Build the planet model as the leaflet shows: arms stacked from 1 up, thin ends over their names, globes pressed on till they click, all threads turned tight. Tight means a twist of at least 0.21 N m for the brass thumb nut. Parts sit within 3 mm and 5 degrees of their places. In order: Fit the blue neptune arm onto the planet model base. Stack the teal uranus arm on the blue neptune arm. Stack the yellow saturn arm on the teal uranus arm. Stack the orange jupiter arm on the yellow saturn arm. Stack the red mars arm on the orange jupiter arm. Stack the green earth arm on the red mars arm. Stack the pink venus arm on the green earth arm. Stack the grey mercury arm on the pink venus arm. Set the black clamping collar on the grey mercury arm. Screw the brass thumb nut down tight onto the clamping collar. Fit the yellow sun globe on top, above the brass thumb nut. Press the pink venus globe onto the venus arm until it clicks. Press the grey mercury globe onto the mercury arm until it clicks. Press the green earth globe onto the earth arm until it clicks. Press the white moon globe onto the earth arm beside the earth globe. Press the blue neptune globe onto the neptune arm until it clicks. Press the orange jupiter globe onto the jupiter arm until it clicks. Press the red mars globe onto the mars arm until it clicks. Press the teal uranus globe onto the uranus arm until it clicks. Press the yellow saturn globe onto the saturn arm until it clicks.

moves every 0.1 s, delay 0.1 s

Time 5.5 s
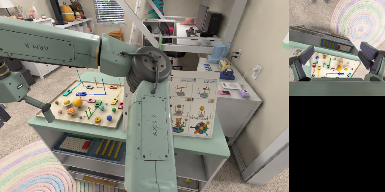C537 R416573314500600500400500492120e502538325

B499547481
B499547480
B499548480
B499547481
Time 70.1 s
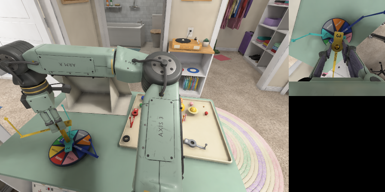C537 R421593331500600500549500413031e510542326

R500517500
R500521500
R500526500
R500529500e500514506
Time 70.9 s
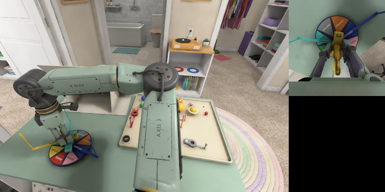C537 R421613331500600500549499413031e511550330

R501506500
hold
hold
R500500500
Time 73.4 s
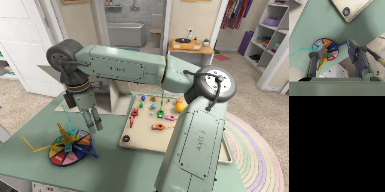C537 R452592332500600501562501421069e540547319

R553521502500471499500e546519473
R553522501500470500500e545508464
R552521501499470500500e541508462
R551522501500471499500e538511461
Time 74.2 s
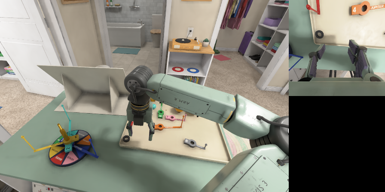C537 R499611333500600500600500493069e575563291

R526515501500495499500
R516512500
R508509500
R503504500
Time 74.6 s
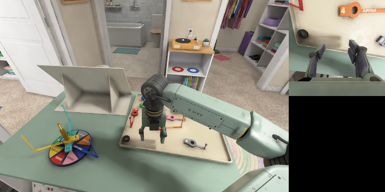C537 R508617333500600500600500501069e581570281

hold
hold
hold
hold
R500495501500499500479
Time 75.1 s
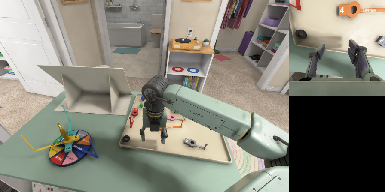C537 R509618333500600500600500501069e582570281

R501490502500497500500
R502487506500490500500e498483499
R504488510500481500500e498483499
R507491515500471500500e498495503
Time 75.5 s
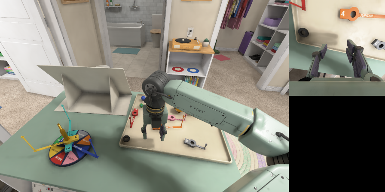C537 R510614335500600500599500512054e581567281

R508496518500464500500e498503506
R509499519500459500500e496494505
R509501519500457500500e497497505
R509502519500456500500
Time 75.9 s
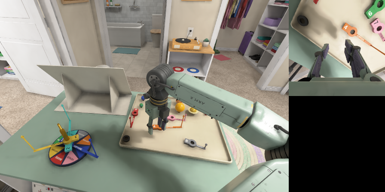C537 R513612342500600500583500555048e580565283

R509504519500455500500e497505508
R508505519500458500500e497496505
R509505518501463500500e497498505
R508506516501470500500
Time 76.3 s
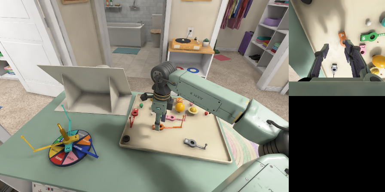C537 R517614351500600499527501596048e579565286

R507508514500476500500
R504508509500486500500
R502508506501494500500
R501505502
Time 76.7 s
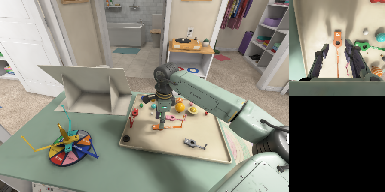C537 R520617356500600499498500600048e578568288

R501502500
hold
R500500500
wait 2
R500503500
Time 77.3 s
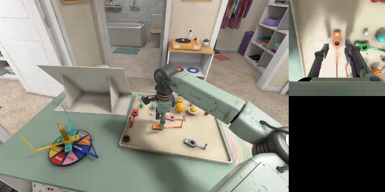C537 R520618356500600500497500600048e578569288

R500508500
R500514500
R499517500
R500514500
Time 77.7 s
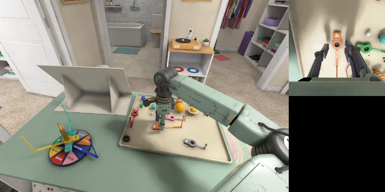C537 R520623357500600500497500600048e578571288

R500509500
R500504500
hold
hold
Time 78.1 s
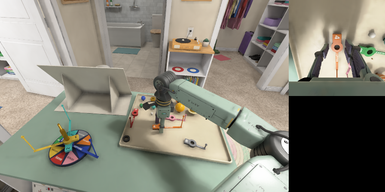C537 R520626357500600500497500600048e578573288

R500500500500500500481
hold
hold
hold
hold
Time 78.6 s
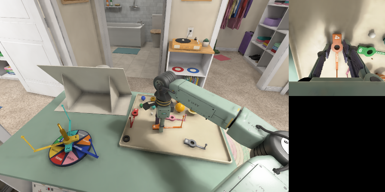C537 R520626357500600500497500600033e578573288

hold
R500500500500500500495
hold
hold
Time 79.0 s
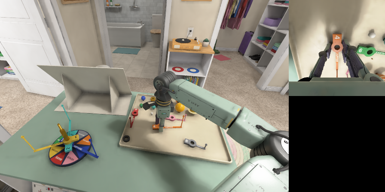C537 R520626357500600500497500600032e578573288

hold
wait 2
R500495500
R499489500
R495483499
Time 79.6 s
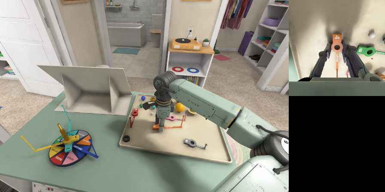C537 R520625356500600500497500600031e578572288

R489479497
R477475494500498500500
R465474491500497500500
R455475488499496500500
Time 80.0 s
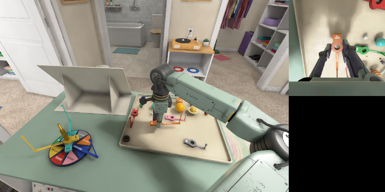C537 R516618356500600500497500600031e576568290

R449475487499495500500
R446475487500494500500
R446477486500493500500
R445477485500492500500
